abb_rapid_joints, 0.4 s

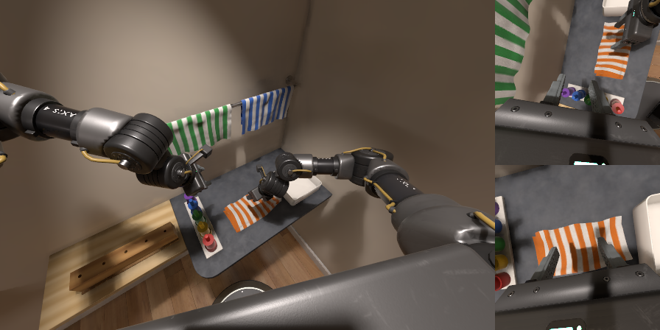R joints 61 31 -88 108 -59 -47 125, 512 -132 120, 43 19 -88, 40 -92 0, 71. L joints 106 16 -107 131 -68 -31 128, 483 61 331, 50 -26 -82, -85 -32 -42, 44. Torso joints 879. Base. Head -11 49. Camera 127 -15 772, 65 -13 -75, -20 -98 0
T_ROB_R: MoveAbsJ [61.0,31.4,-88.1,107.7,-58.6,-46.8,124.8], vmax, fine, tool0;
T_ROB_R: g_MoveTo 71.1;
T_ROB_L: MoveAbsJ [105.6,16.0,-107.2,131.0,-67.8,-31.2,127.8], vmax, fine, tool0;
T_ROB_L: g_MoveTo 43.9;
Set_torso [878.6];
Set_base [0.0,0.0,0.0];
Set_head [-11.4,48.8];

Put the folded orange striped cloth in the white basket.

T_ROB_R: MoveAbsJ [60.9,30.8,-88.1,107.9,-59.6,-48.0,126.9], vmax, fine, tool0;
T_ROB_R: g_MoveTo 74.0;
T_ROB_L: MoveAbsJ [106.2,16.3,-107.2,132.1,-68.2,-31.9,128.5], vmax, fine, tool0;
T_ROB_L: g_MoveTo 47.9;
